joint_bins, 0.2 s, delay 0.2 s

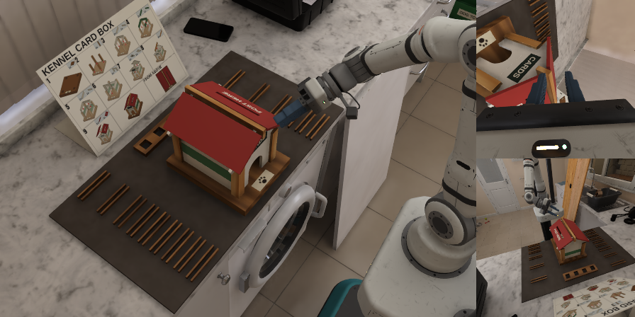R joints 26 10 130 76 63 119, 504 1 287, 49 72 -49, 3 54 84, 30. Torso joints 607. Base. Camera 167 716 1213, 32 -49 -81, -84 -54 0

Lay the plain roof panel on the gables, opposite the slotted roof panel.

135 126 121 121 136 136 69 128 128 128 128
